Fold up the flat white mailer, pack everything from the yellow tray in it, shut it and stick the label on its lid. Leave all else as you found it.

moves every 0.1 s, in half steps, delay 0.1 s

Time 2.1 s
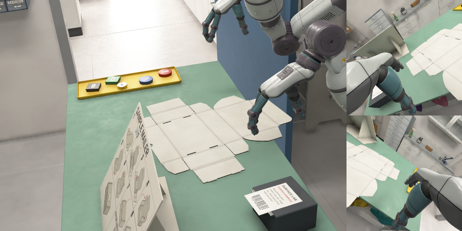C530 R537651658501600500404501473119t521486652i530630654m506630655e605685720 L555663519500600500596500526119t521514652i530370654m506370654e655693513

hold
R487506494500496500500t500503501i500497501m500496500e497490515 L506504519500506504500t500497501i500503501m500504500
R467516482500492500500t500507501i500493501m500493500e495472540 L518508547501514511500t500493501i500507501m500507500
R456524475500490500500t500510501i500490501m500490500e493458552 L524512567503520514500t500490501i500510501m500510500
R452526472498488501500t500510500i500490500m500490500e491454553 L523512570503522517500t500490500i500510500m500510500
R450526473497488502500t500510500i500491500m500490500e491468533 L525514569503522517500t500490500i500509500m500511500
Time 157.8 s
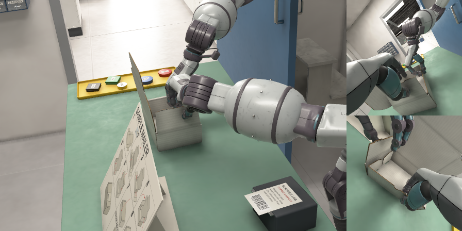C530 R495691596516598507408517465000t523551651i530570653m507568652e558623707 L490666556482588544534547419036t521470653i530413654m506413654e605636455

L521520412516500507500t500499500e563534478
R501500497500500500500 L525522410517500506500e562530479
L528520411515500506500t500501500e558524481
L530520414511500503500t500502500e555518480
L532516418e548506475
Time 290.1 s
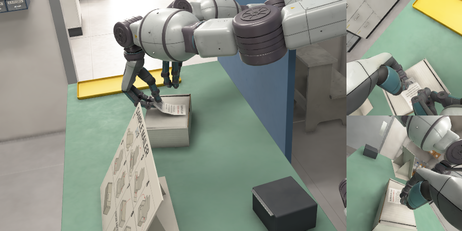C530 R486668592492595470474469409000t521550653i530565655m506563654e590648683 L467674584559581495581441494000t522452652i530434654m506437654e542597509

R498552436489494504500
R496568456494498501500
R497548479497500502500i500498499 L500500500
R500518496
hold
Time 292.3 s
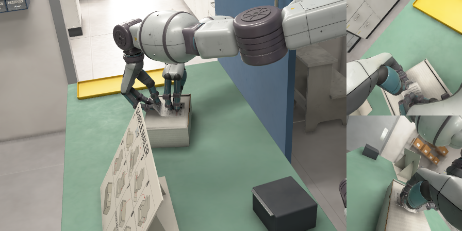C530 R485681582491593464477462410000t521554651i530566655m506563654e592655674 L467675584558581495581441494000t522453652i530436654m505436654e542598510

Rt501505498
Ri500493498
hold
R500516496t500504498m500498499 L501496502t500496499i500501500m501503499
R500518496 L507490505t501500500i500501500m500501500
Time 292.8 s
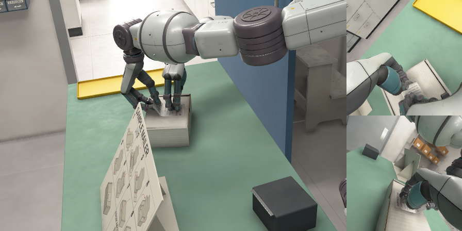C530 R485681583491593464477462410000t521555651i532566655m506563654e592655674 L467675584558581495581441494000t522453652i530436654m505436654e542598509

Rt500504498i499494498 L510488506t500501500i500499500m500499500
Ri499494497
Rt500505498i498493497 Lt500500499i500499499m500499499
Lt500501500i500499500m500499500
Rt501506499 Lt500505500i500494500m500495499
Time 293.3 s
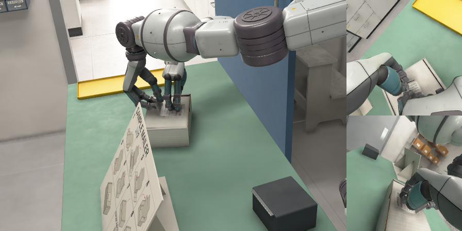C530 R485681582490593464477462410000t521554650i531565655m506563653e592656674 L469674584558581495581441494001t522455652i530434654m505433654e542598508

R498518497i499492497 Lt500508500i500488500m500488499
Rt501506499 L497500499501500506500t500506500i500490500m501487499
Ri499491497 L500502500502500515500m501490500
R500520496 L501502497501500522500t500500501i500499501m501495501
Rt502506499m500497499 L501502497503500526500m500500501
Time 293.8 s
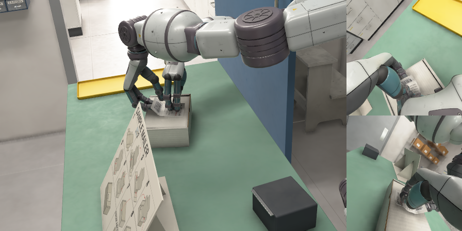C530 R485681582490593463477462410000t521556651i531567655m506563654e592656674 L469674585552585496585448494021t521462653i530422654m506418653e542597501

L502502499503500526500m500504501
Ri498490496 L502504499504500523500i499501500e505494456
R498520497t502506498 L499504498503500521500
Ri499489496 L499504498503500521500
L497504499502500515500
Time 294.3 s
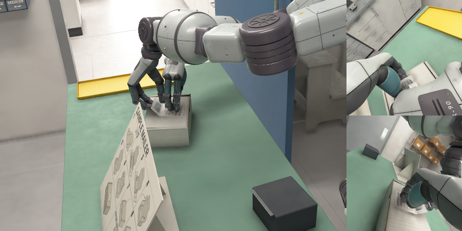C530 R485681583490593463477462410000t521556651i530567655m506564654e592655674 L469674585531595498595469492019t521462654i529423655m506422655e544597489

L490502499499500507500
L487502501
L485502502i501500500
L487502501
L487502501
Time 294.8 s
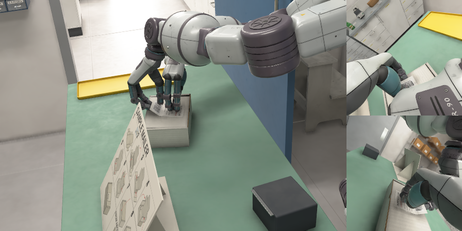C530 R485681583490593464477462410000t521556651i531567655m506564654e592655674 L466675585526597498596474492018t522461654i530423655m506422655e544597490

L486502499
L486502499
L479502500
L466502501
L467502503
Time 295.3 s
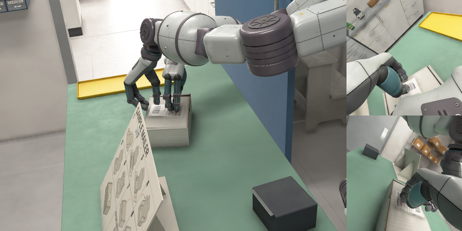C530 R485681583490593464477462410000t521556651i531567655m506564654e592655674 L462675585526597498596474492018t522461654i530423655m506422655e543597494

hold
L493502499
hold
L497502499
hold
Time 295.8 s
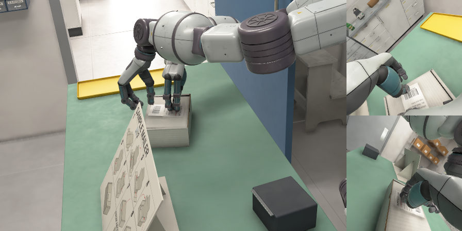C530 R485681583490593464477462410000t521556651i531567655m506564654e592655674 L459674585526597498596474492018t522461654i530423655m506422655e543597495

hold
R500520496 L496506500
hold
hold
hold
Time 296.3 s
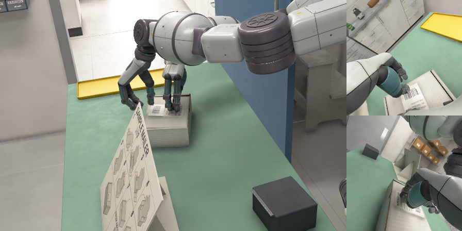C530 R485681583490593464477462410000t521556651i531567655m506564654e592655674 L459675585526597498596474492018t522461654i530423655m506422655e543597496

L502466478501502502500e499474466
L507432455501504502500
L513428426502506503500
L521452408502508503500
L528466399501508506500e531478384
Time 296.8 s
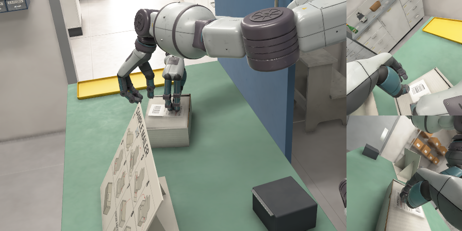C530 R485681583490593463477462410000t521556651i531567655m506564654e592656674 L462663574523597497597477489018t522461654i530423655m506422655e545591477

R500516496 L535468400501508506500e538476384
R500498496 L549476403502506508500e549484383
R494478497 L557484406503504510500e556492383
R469474499 L565488408501502511500e563494388
R448486502502500499500 L571490409501502511500e571496393
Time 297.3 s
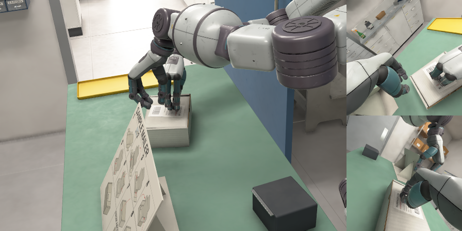C530 R484678582491593464477462410000t521555651i530566655m506563654e589654674 L474656548513599498598487483018t522461654i530423655m506422655e559587446

R460510502 L570494412502502512500e578496398
R485528502 L564500418501502511500
R500532500 L542500449
R503528501 L515500482500500500500
R502522503t501500500i499494498m500499500
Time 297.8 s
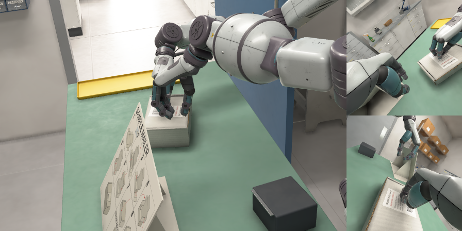C530 R477681582491593464477463410000t520555651i530566655m506563654e585653670 L488653529502600499598497481018t521461654i530423655m506422655e574586427

R501522502t501499500i499495498m500500499
R500520500t501502499i500492497m500498499
R500514500t501503498i500490496m500497498
R500484500
R496454500i499491497
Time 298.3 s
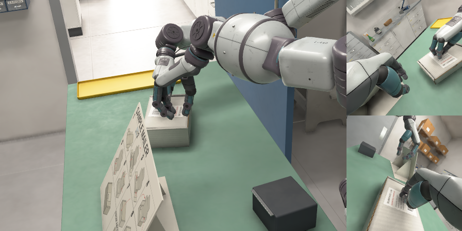C530 R477681582491593464477463410000t520556650i531566655m505564654e585653670 L488654529503600499598497482018t521461654i530423655m506422655e574586427

R467454503t501502499i499495498m500499500
R446484503t500497501i500499500m500501501
R462528501499500498500t500497501
R485548502i500499500
R498544501
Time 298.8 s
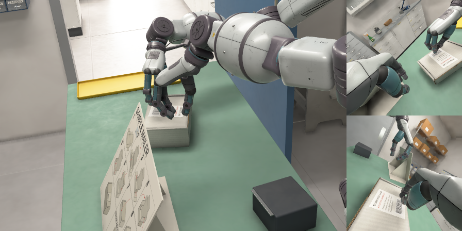C530 R469678583492593464477463410000t520552651i531566655m505564654e579651666 L488654529503600499598497482018t521461654i530423655m506422655e574586427

R501528502
R503524501t500499500i499497499m500499499
Rt500503499i499494498m501497499 L500506500
Rt501504498i499492497m501496498
Rt501503499i500493497
